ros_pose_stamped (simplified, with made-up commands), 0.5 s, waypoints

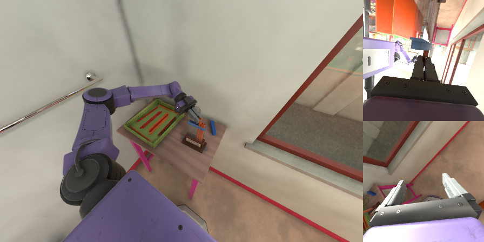R 299 -479 293, 58 -6 -81, -46 -84 -27, 94. L 481 201 221, -26 -92 -29, 96 -27 -1, 9. Base. Head 35 49. Camera 114 45 658, 54 38 -75, 57 -82 0
right_pose: {position: {x: 0.2988, y: -0.4794, z: 0.2927}, orientation: {x: -0.912, y: 0.272, z: -0.302, w: 0.058}}
right_gripper: {position: 0.0940}
left_pose: {position: {x: 0.4813, y: 0.2011, z: 0.2206}, orientation: {x: 0.640, y: 0.485, z: -0.478, w: 0.357}}
left_gripper: {position: 0.0090}
base: {forward: 0.0000, left: 0.0000, turn_left: 0.000}
head: {pan: 0.610, tilt: 0.855}

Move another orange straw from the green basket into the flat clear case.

right_pose: {position: {x: 0.2986, y: -0.4795, z: 0.2927}, orientation: {x: -0.912, y: 0.272, z: -0.302, w: 0.058}}
left_pose: {position: {x: 0.4804, y: 0.2007, z: 0.2092}, orientation: {x: 0.640, y: 0.486, z: -0.477, w: 0.357}}
left_gripper: {position: 0.0180}
